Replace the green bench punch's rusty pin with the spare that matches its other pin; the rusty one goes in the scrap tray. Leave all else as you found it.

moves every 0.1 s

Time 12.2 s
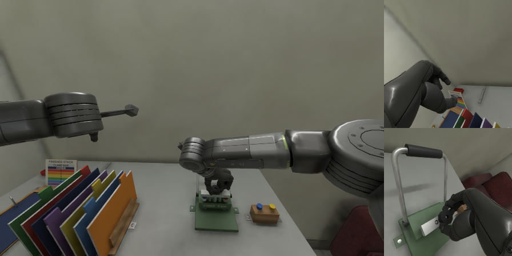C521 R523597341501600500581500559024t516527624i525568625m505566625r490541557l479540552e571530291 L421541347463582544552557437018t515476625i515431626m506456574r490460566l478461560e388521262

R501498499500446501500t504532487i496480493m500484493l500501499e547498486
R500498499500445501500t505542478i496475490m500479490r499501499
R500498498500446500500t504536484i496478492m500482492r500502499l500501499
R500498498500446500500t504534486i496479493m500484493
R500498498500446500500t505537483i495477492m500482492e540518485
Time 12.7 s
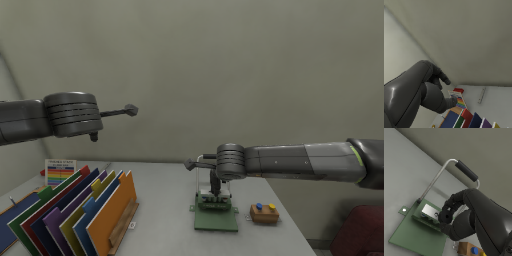C521 R523597341501600499500501600023t516528624i525567625m505565625r490543556l478542551e594533283 L421541347463582544552557437018t515476625i515431626m506456574r490460566l478461560e387521262

R500498498500448501500t505539481i495476491m500481491
R500498498500453501500t505538482
R500498498500458501500t504535484i495477492m501482492
R500498498500471501500t504534485i497478492m501483492e506512500
hold
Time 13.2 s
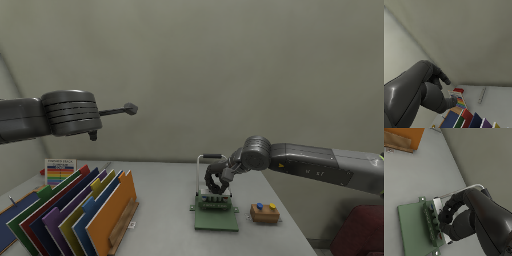C521 R523596341500600501431500572023t516529624i524568626m505565625r490543556l478542551e605542279 L421541347463582544552557437018t515476625i515431626m506456574r490460566l478461560e387521262

Rt503533486m501483493
R499498498499500500500t503532486m501484493
hold
Rt503531487i495479493
R500498497499501500500t501520493i497487496m501490496
R500498497499502500500t500503499i500498499m500498499
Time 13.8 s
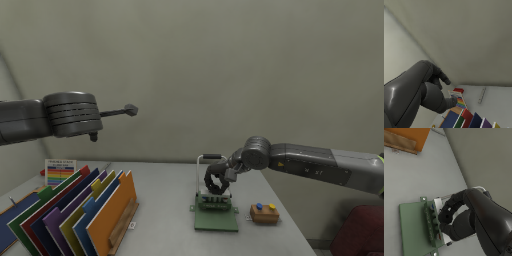C521 R523596341500600501429500570023t515529624i525568625m505566625r490543556l478542551e605542279 L421541347463582544552557437018t515476625i515431626m506456574r490460566l478461560e387521262

R501498498499503500500t500499500i501500500m500501500
R501498498499501500500t501499500i500501500m500501500
R500498498499505500500t501498500i500501500m500501500
R500499498499520500500t500498500i500502500m500502500
R500499498500534499500t500493500i499505499m501506499r500498502l500499502
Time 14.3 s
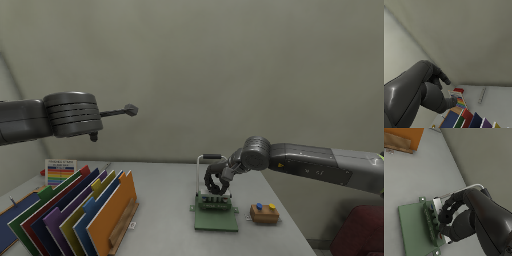C521 R523596341500600500438500578029t516526624i526571626m504569626r490543556l478542551e604540279 L421541347463582544552557437018t515476625i515431626m506456574r490460566l478461560e387521262

R500499498500544499500i498505499m501506499r500499504l500499503e483489508
R499499499500550500500i498503500m502504500r500497505l501498506
R499500500500555500500i499499500m501500500r500499506l500500504
R499499500500556500500t499500501l500500502
R499499499500557499500m500499500r500500504l500500502
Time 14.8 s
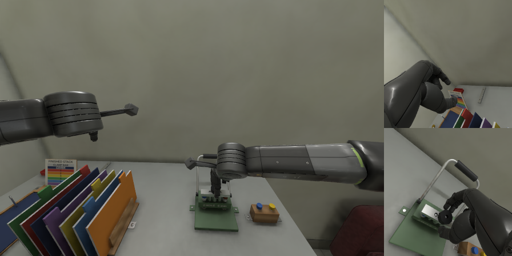C521 R523596341500600499519501598039t515520624i524574625m506574625r490540563l478540556e591533285 L421541347463582544552557437018t515476625i515431626m506456574r490460566l478461560e388521262

R500499499500557499500r500500502e445488516
R500499499500557499500r500500502
R500499499500558500500r500500502l501500502
R500500499499558500500
R501500499499557500500e455512510
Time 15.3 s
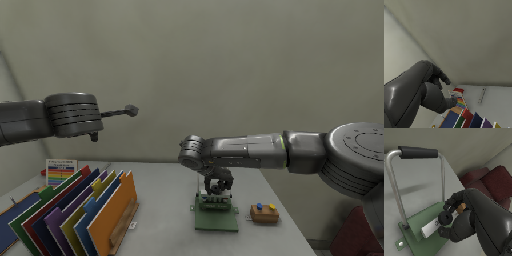C521 R523596342500600500593500536038t515520625i524573625m506574625r490540566l479540559e566532293 L421541347463582544552557437018t515476625i515431626m506456574r490460566l478461560e388521263

R501500499500556499500l500499501e458509506
R501499499500556499500e461513505
R501499499500554500500t500506499i499495500m500495500e464511503
R501499500500547500500i499491500e465504498
R502499500500542500500t500505500i500496500e465500495
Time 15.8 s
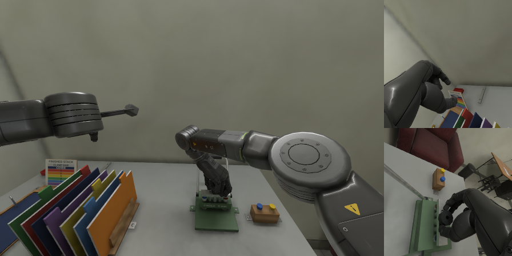C521 R523597341500600499584499446031t514523624i524569625m506570625r490540566l478539560e547536294 L421541347463582544552557437018t515476625i515431626m506456574r490460566l478461560e388521262

R501497500501528500500t501499500i500496500m500495500e474500496
Ri500501500
R501499498500487501500t501503499i500499500m500498499e505496500
R501500497499463501500t502525493i498488497m500489495r500500498l500501498e520491501
R500499498500448500500t505543481i497479492m499480490r500500497l501500497e533491501
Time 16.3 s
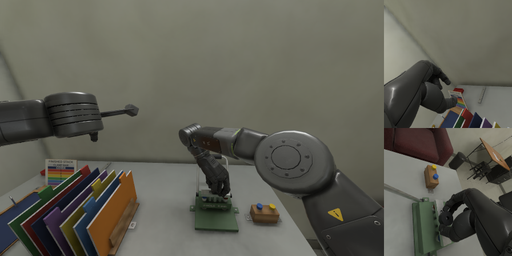C521 R523597342500600499582500443026t516525624i524566625m506567625r490540566l478539559e545534293 L421541347463582544552557437018t515476625i515431626m506456574r490460566l478461560e388521262

R500498498500443500500t506550473i497475490m499477489l501501497
R500498498500442500500r500500497l501501497e534483494
R501497497500442500500t504548473i496475489m499476488r500500497
R501498498500442501500t504546474i495476490l500500498
R502498498500442501500t502541480i496479492m498479491r500500497l500500498
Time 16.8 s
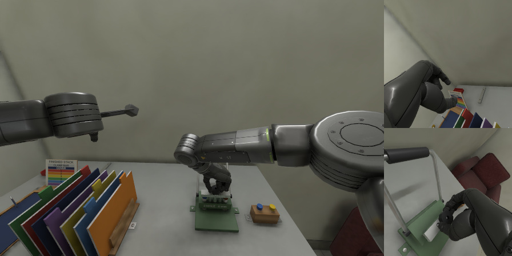C521 R523597342500600500593500538022t518528624i522566625m506566624r490540561l479540555e563526290 L421542347464582544552557437018t515476625i515431626m506456574r490460566l478461560e388521262

R502498497500443500500t500536484i499481494m499483493l500500498
R502498497500443500500t499532487i496485495m499485494r500501497l500501498e549496486
R502498497500443500500t497526490i497487496m500488495r500501497l500501498
R503498497500443500500t496522493i498488497m501490497l500501498
R503498498500444500500t496520493m501489496r500501498
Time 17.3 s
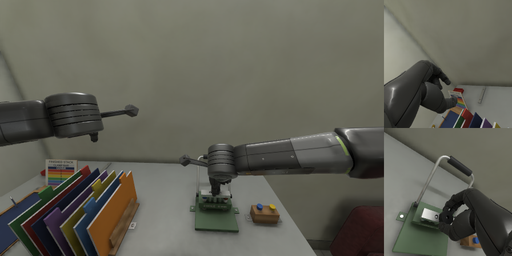C521 R523596341501600500518500598024t517528624i524567625m506567625r490541557l478541552e587525283 L421542347464582544552557437018t515476625i515431626m506456574r490460566l478461560e388521262

R503498498500447501500t497522492i498486496m500487495l500501499e542519487
R503499498499451501500i498487496r499501499
R503498499500456501500r499501499
R503498499500459501500t499524491i498486495m499485494
R503498499500469501500t499512497i499493498m500493498
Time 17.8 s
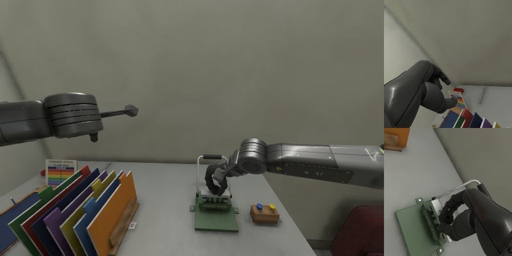C521 R523596341501600500445500583024t516528624i524566625m506568625r490542556l478542551e603536278 L421542347463582544552557437018t515476625i515431626m506456574r490460566l478461560e388521262

R503498500499484501500t501500500i500501500m501500500r501499500
Rt500499500i500501500m501501500
R502498499499501500500t500499500i500502500m500502500
R501499499500512500500t499498500i500502500m500502500
R501500499500527500500t500497500i499502500m500502500
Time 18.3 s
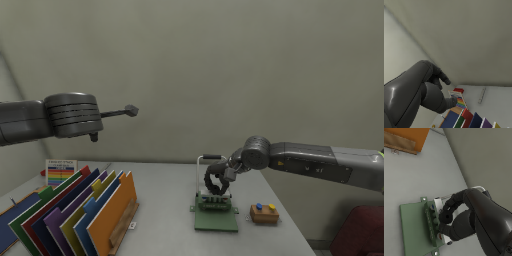C521 R523596341500600500432500573029t516527624i525570626m506571626r491541556l478542551e604538279 L421542347463582544552557437018t515476625i515431626m506456574r490460566l478461560e388521262

R501500499500538500500t499494500i499504500m500505499r500499502l501498502e488487503
R500499499500546500500i499504499m500504499r499500505l500499503e481491509
R499499499500551500500m500502499r499499505l500499504
R499498500500556500500i500501500m500498500l500499503
R499499499500557500500i500499500r500500505l501497504
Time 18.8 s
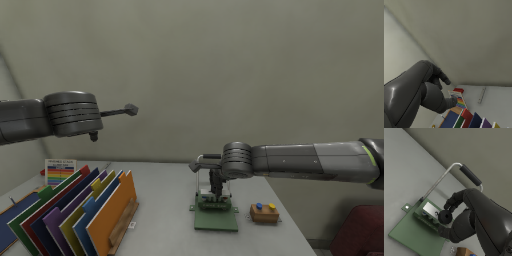C521 R523596341500600500506500600039t516521624i524575625m507575625r490540561l478541555e592530283 L421541347463582544552557437018t515476625i515431626m506456574r490460566l478461560e388521262

R499499499500557500500r500500504l501498503
R499499499500557499500i500499500r500501503l501499503e447494516
R500499499499557499500r500500502
R500499499499558500500e447502512
R500500499499558500500l500501501
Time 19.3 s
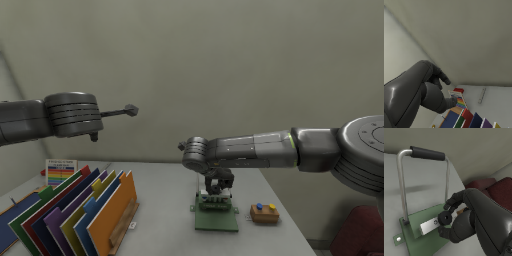C521 R523596341500600500587500550038t516521624i524574625m507573625r490540566l479539559e568528291 L421541347463582544552557437018t515476625i515431626m506456574r490460566l478461560e388521263

R500499499500558500500
R501500499500557500500
R501500499500556500500i500499500m500499500e466522509
R501500499499552499500t499506500i500493500m500495500e465512501
R501499499500546499500t499509500i500496500e464503497
